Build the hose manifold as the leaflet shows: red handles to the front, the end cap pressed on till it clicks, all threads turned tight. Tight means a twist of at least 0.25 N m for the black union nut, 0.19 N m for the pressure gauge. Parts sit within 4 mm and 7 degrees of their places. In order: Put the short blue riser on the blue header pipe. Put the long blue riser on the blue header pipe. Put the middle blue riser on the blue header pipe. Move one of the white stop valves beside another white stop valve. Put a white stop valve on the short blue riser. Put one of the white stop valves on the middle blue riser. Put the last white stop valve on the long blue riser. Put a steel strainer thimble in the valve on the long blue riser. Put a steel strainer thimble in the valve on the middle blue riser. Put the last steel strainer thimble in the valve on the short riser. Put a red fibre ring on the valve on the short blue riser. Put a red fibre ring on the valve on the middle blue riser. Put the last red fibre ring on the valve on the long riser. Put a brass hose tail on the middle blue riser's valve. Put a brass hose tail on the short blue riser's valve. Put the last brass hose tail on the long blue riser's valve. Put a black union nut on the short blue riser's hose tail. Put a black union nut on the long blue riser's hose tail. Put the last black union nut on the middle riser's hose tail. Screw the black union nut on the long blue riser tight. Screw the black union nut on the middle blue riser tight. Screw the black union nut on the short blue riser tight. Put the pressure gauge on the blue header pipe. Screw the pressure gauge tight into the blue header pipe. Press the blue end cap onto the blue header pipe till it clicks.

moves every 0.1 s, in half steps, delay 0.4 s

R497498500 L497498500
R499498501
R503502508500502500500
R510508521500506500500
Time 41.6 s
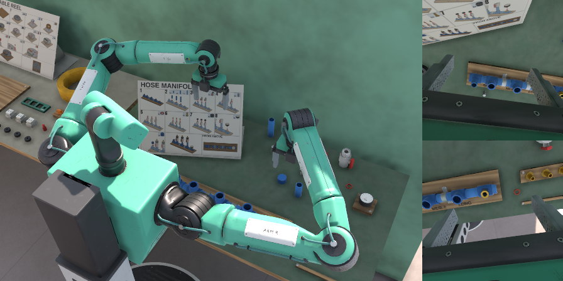C546 R551793498500600500588500452110e565764410 L485787578501600500588499452110e395747598

R518514538500510500500
R524522552500510500500e508470540
R527530561500512500500e511472551
R529538567501512499500e511472557
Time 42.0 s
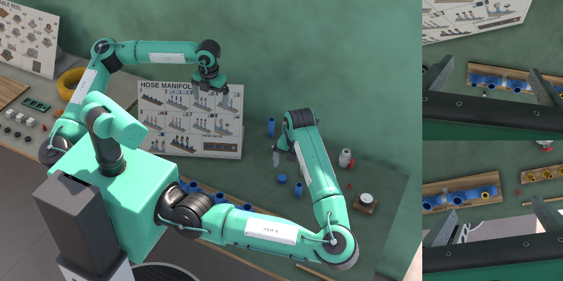C546 R552794500499600500587500450110e565762412 L485787578501600500588499452110e395747598

R528544568501510499500e511476562
R524546567501510499500e511484562
R518542558503508497500e508490557
R513534544503506497500e507498544
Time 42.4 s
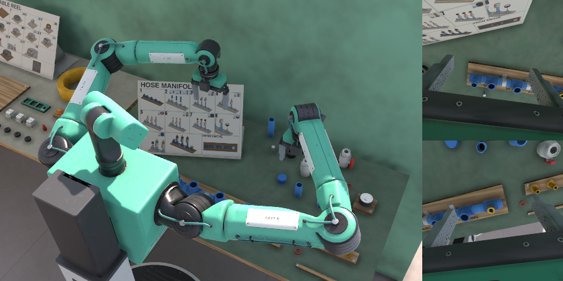C546 R558800513499600499582500443110e567755422 L485787578501600500588499452110e395746598

R506520525e504498530
R501508510
R499500501
hold
